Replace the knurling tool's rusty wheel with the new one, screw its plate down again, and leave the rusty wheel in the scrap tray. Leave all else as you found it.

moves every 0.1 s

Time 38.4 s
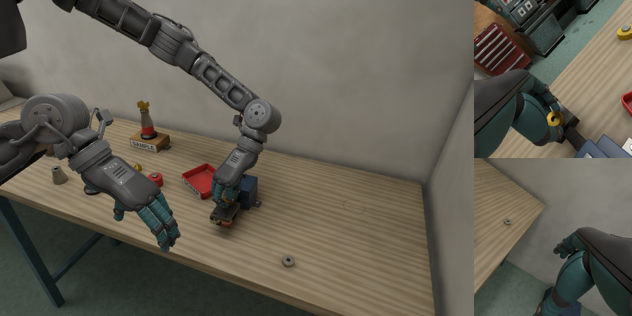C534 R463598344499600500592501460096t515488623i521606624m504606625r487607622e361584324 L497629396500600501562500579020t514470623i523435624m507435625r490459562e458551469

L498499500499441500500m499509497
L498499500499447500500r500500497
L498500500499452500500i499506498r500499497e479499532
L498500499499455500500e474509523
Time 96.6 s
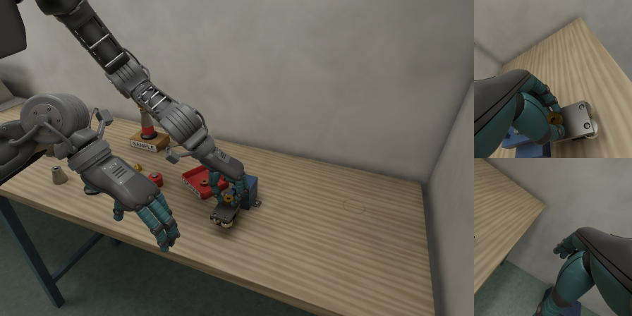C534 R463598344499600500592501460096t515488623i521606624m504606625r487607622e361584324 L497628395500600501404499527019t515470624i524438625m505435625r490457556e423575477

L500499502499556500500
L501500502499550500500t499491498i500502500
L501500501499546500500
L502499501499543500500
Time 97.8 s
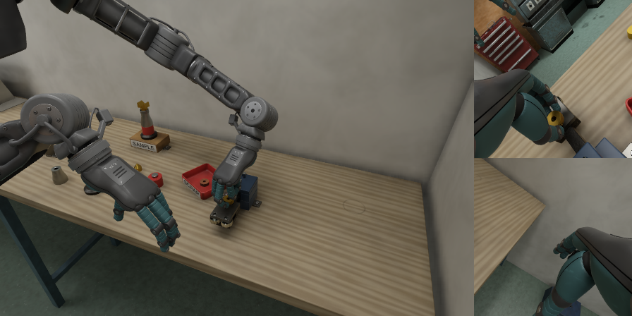C534 R463598344500600500592501460096t515488623i521606624m504606625r487607622e361584324 L497628396501600499572500569021t515471624i524435625m506435625r490458558e456554468

L501500500502564500500t499497500i500502500m500502500
L502500500502564500500t501500500i499500500m500500501e520483441
L502499500502538500500t501502500i499497500m500497500
L502499501501490501500t500504500i500496500m500495500
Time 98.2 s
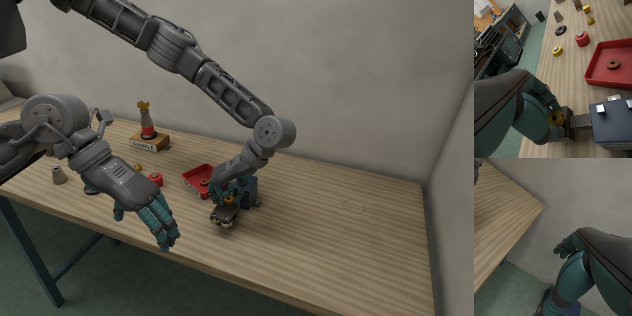C534 R463598344499600500592501460096t515488623i521606624m504606625r487607622e361584324 L498628395500600499600500498024t515472624i524432626m506434626r490458558e463549448

L500500503501452501500t500505500i500497500m500495500
L499500503500438501500m500498500
L499499501500436500500m500499500r500500501e476511561
L499499501500436500500r500501504
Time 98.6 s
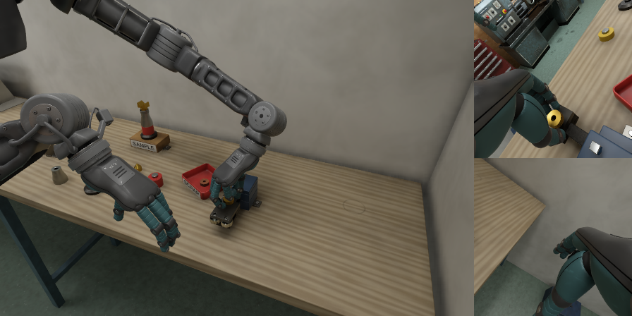C534 R463598344499600500592501460096t515488623i521606624m504606625r487607622e361584324 L498628396501600501575499566032t515477624i524430626m506430625r490458558e457554466

L499499500499438501500r500501505
L498499499498443501500r500501505
L498499499498447500500r500501504
L499499498499450500500e469513524
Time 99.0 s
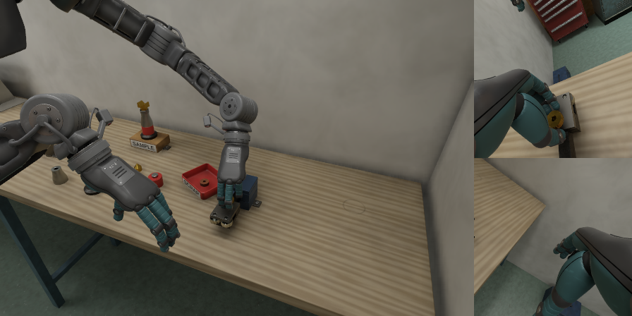C534 R463598344499600500592501460096t515488623i521606624m504606625r487607622e361584324 L497628396500600501504499600032t515477624i524430626m506429626r490459564e446554485

L498500498499453500500r500500502e458530509
L498501498499453500500r500500501e454537498
L500500499500452500500
L501499500500451500500
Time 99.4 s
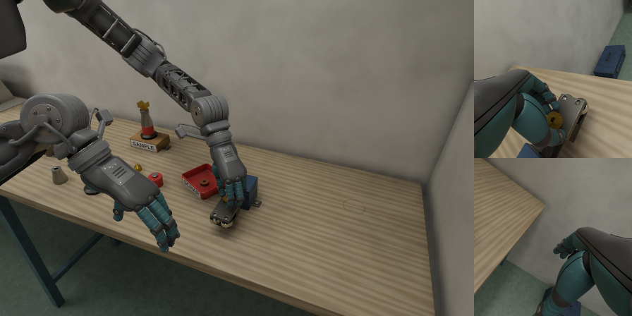C534 R463598344499600500592501460096t515488623i521606624m504606625r487607622e361584324 L497628396499600500441500581032t515477624i524430626m506429626r490460566e430566487

L501500499500447500500
L500501498500443500500
L501501498501439500500
L501500499501437500500
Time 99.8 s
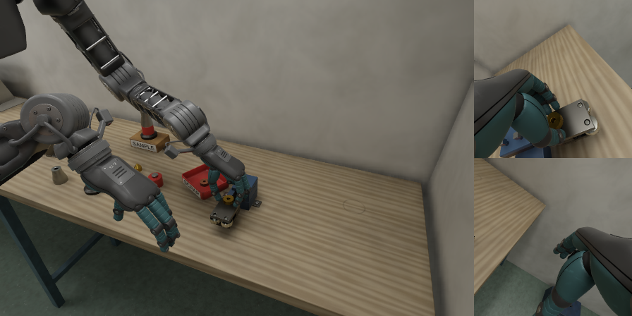C534 R463598344499600500592501460096t515488623i521606624m504606625r487607622e361584324 L497628395499600499401500517032t515477624i524430626m506429626r490460566e415580470

L500501499501436501500e501511440
L500501499501436501500t500498500i500502500m500502500e529498455
L504499502502435500500t500494500i500506500m500506500e534493453
L503499501501436500500i500506500e523492440
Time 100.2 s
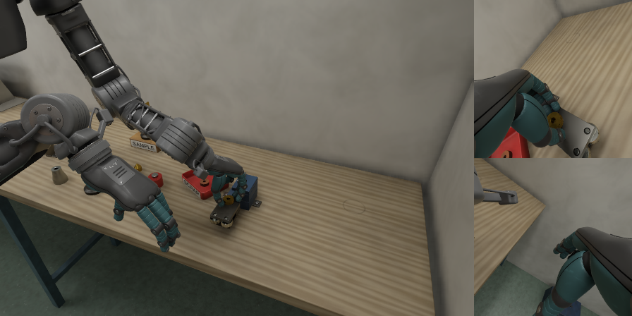C534 R463598345500600500592501460096t515488623i521606624m504606625r487607622e361584324 L498628396500600499425500434029t515475625i524432626m506432626r490460566e419582449

L499500498501467501500t500499500i500502500m500501500
L499500499502515501500t501495499i499501499m500501499r500500499
L498501502502550501500t501490497i499504498m500506497r500500497
L496501501501562500500t502484495i499507498m499508497e496497570
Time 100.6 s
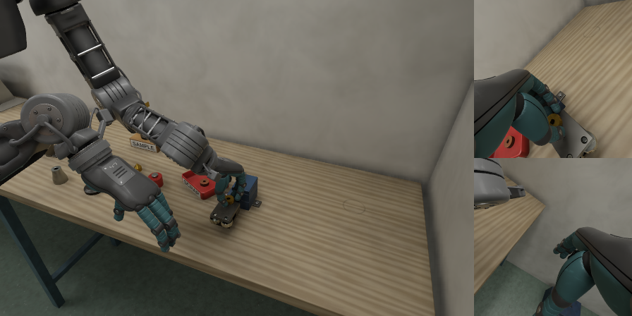C534 R463598344499600500592501460096t515488623i521606624m504606625r487607622e361584324 L498628395500600500424500435022t517472624i523436625m506434625r490460565e420582449

L497501500500564500500t499485495r500500497e503488574
L498500501501565500500t498486496i500505499m500508497r500500497
L498500502501565500500m500509497
L499500502500564500500r500500497
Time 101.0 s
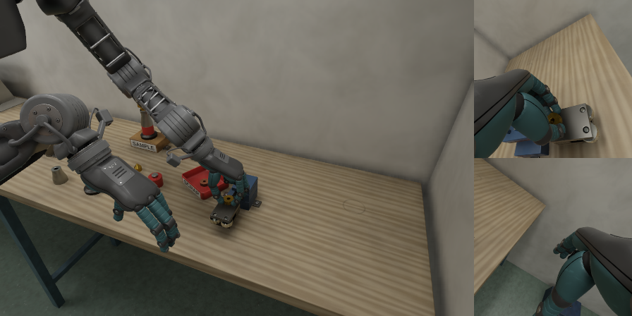C534 R463598344499600500592501460096t515488623i521606624m504606625r487607622e361584324 L497628395500600501402500518018t518470624i524439624m506434625r490460561e424575477

L500500503500559501500t497487496
L501500503500551501500r500499497
L501501502500546500500
L502500502499543500500
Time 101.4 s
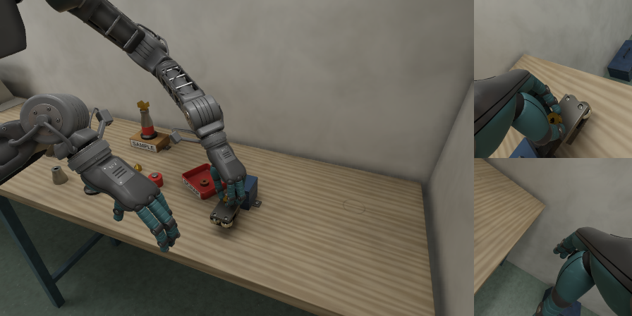C534 R463598344500600500592501460096t515488623i521606624m504606625r487607622e361584324 L496628395500600501440499580018t517470624i524439624m506434625r490459557e437560490

L503500503500541500500r500499499e531473501
L504500503500540500500
L504500502500541500500
L504500501500543500500t496487496i499505498r500499499
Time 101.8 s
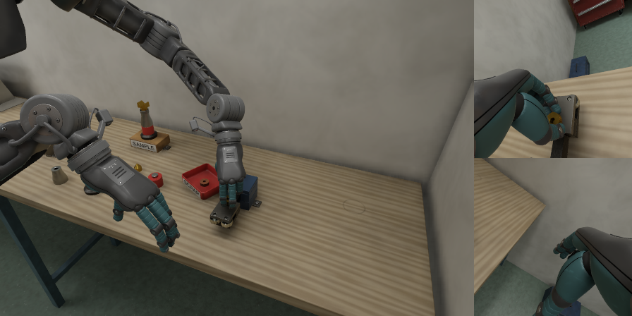C534 R463598344499600500592501460096t515488623i521606624m504606625r487607622e361584324 L496628396500600500493500600018t518470624i524439624m506434625r490458557e447552488

L504500501500545500500
L504500500500551500500
L505500500500558500500
L505500499500563500500
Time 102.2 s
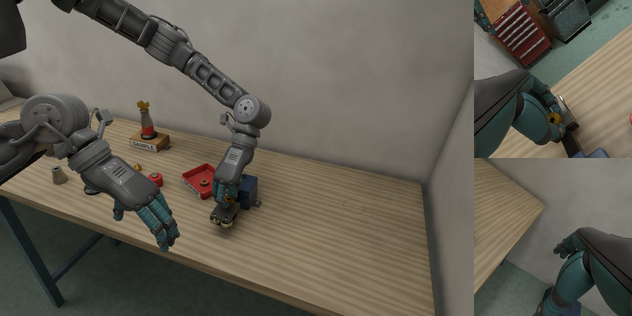C534 R463598345499600500592501460096t515488623i521606624m504606625r487607622e361584324 L497628396500600500559500581018t518469624i524438624m506434625r490457556e454553473

L504500498500565499500t495488497m500508498
L504500497500565499500t498495499i499502500m500504499
L504500497501564500500t500501500i500499500m500499500e517484440
L503500496501547500500t500503500i500498500m500498500e511487457
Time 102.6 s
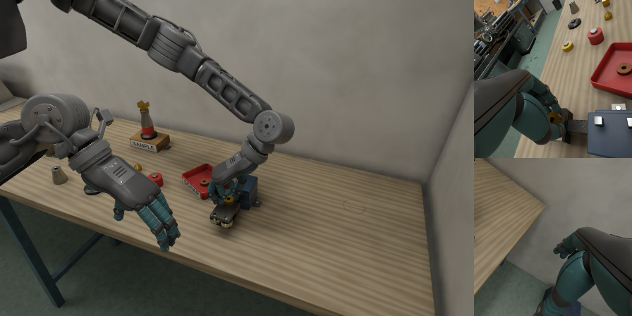C534 R463598345499600500592501460096t515488623i521606624m504606625r487607622e361584324 L498628396500600500600500506020t518470624i524437625m506433625r490457556e462549450

L502499497501523500500t499504500i500497500m500497500
hold
Lt500502500
hold
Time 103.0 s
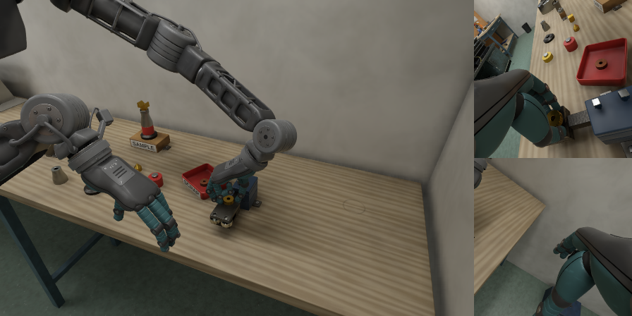C534 R463598344499600500592501460096t515488623i521606624m504606625r487607622e361584324 L498628396500600500599500486027t518474624i524433625m506430625r490457556e463548445

L500500500500483500500i500501499
L500500500499458500500
L499500502499441501500
L499499501499437501500e482511559
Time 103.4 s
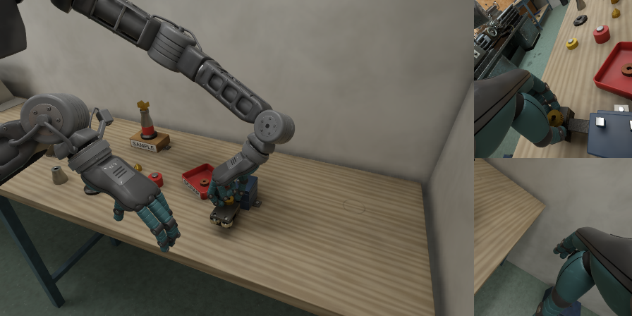C534 R463598345499600501592501460096t515488623i521606624m504606625r487607622e361584324 L498628396500600500595500533027t518474624i524433624m506430625r490457556e461551456

L499499500499437501500i499502500
L499499500499437500500
L499500501499441500500
L499499500499447500500
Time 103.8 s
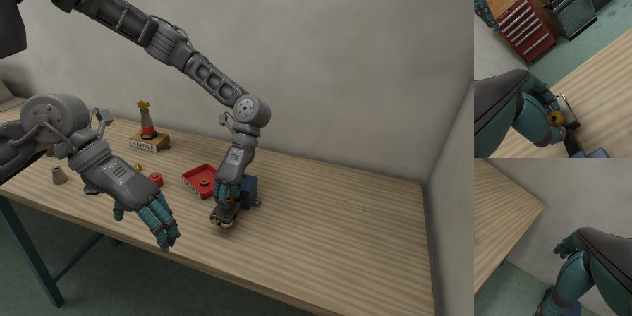C534 R463598345499600501592501460096t515488623i521606624m504606625r487607622e361584324 L497628396500600501537499593027t518474624i524434624m506430625r490457556e452553479

L499499499499452500500
L499499498499454500500e477505524
L498500498499456500500e468520513
L499500498499456500500e462530503
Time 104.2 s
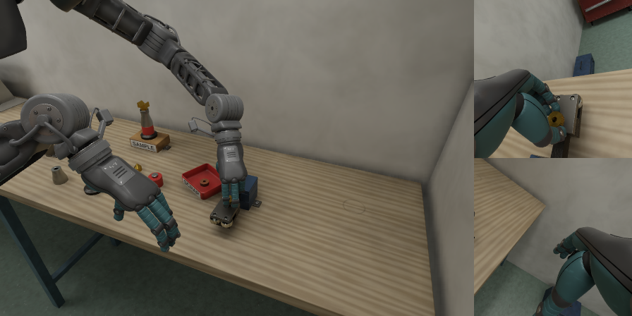C534 R463598344499600500592501460096t515488623i521606624m504606625r487607622e361584324 L497628396500600500472500596027t518474624i524434624m506430625r490457556e442556489

L499501499500456500500i500501500
L500501499500455500500t499501500i500498500r500502504
L500500499500452500500t498502501i500496501r500501505
L500500499500445500500r500501505
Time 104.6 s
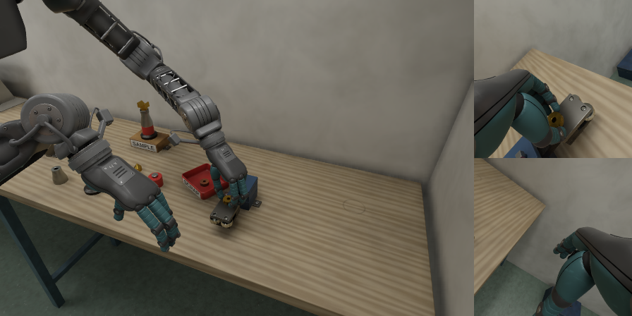C534 R463598345499600500592501460096t515488623i521606624m504606625r487607622e361584324 L497628395500600500421500561028t517475624i524433625m506430625r490459559e428568486

L500501499500439500500r500501505
L501501498500436500500t499501500i500499500r500501504
L501501498501435501500i500499500r500501504
L500501498501436501500e507510436
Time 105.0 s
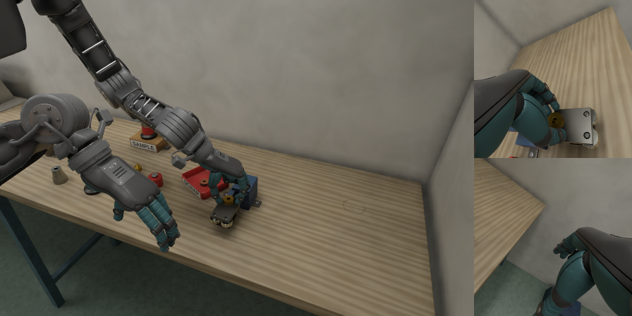C534 R463598344499600500592501460096t515488623i521606624m504606625r487607622e361584324 L497628395500600499402500479031t516477625i524430625m506430625r490460565e415582462

L500500498501436501500t499494500i500504500m501505500e528497448
L503499501501436501500
L501499499501454501500t500495500i500505500m500505500e516493454
L498500497501500501500t501495499i500500499m500500499
